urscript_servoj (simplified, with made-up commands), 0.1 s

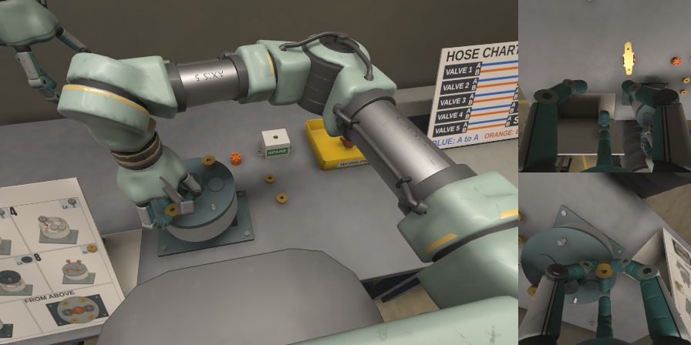R joints 90 -2 -83 106 -129 120 152, 353 101 169, 0 0 -100, -9 100 0, 21, tips 0 -19 146, 15 9 146, -16 9 146. L joints 116 33 -109 68 -107 115 -66, 590 274 290, 0 0 -100, 50 -87 0, 59, tips 0 37 147, 33 -19 147, -32 -19 147. Torso joints 343. Camera 101 -12 571, 60 -11 -79, -18 -98 0
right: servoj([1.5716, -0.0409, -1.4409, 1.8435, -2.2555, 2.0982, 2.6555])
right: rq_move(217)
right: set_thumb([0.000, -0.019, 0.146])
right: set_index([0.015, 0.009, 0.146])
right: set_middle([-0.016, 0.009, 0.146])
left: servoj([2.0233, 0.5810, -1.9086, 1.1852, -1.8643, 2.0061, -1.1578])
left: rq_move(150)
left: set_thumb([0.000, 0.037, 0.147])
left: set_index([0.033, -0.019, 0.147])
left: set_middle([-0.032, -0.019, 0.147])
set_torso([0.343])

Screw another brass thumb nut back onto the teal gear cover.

right: servoj([1.5739, -0.0365, -1.4406, 1.8564, -2.2589, 2.0925, 2.6493])
right: rq_move(244)
right: set_thumb([0.000, -0.013, 0.143])
right: set_index([0.007, 0.005, 0.142])
right: set_middle([-0.008, 0.004, 0.142])
